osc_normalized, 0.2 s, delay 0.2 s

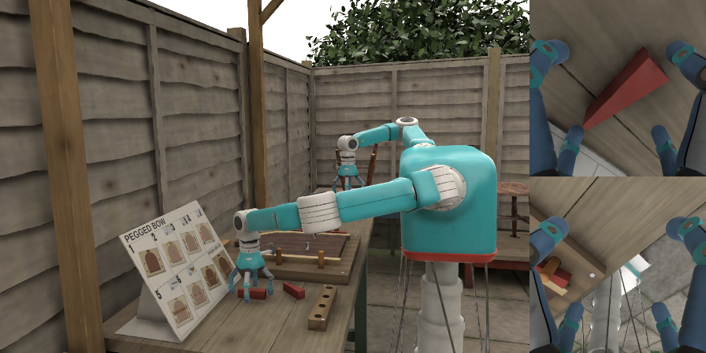R 349 -408 188, 1 0 -100, -100 -3 -1, 102, tips 0 -58 123, 57 0 123, 0 58 123, -58 0 123. L 552 290 24, 0 1 -100, -99 -14 0, 101, tips 0 57 124, 58 0 123, 0 -57 123, -57 0 123. Base. Camera 124 1426 557, 31 -94 -15, -95 -31 -4

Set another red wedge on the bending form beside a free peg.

[0.000, 0.000, 0.000, 0.000, 0.000, 0.000, -0.63, 0.000, 0.000, 0.000, 0.000, 0.000, 0.000, 0.000, 0.000, 0.000, 0.000, 0.000, 0.000, 0.000, 0.000, 0.000, 0.000, 0.000, 0.000, -0.05, 0.000, -0.022, 0.000, 0.090, 0.000, -0.039, 0.000, 0.022, 0.000, -0.092, 0.000, -0.041, 0.000, 0.000, 0.000]
